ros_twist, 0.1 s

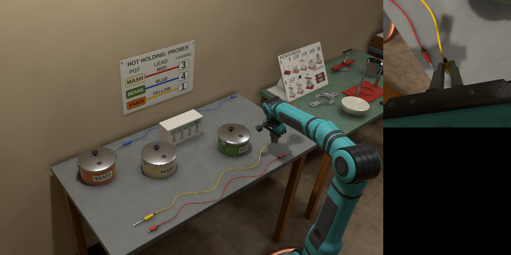R 552 -205 78, 1 -26 -96, 100 6 0, 14. Base. Camera -412 1015 1234, 65 -48 -59, -56 -82 4

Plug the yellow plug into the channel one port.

twist: {linear: {x: 0.000, y: 0.002, z: 0.008}, angular: {x: 0.00, y: 0.00, z: 0.00}}
gripper: {position: 0.000}
cmd_vel: {linear: {x: 0.000, y: 0.000}, angular: {z: 0.00}}
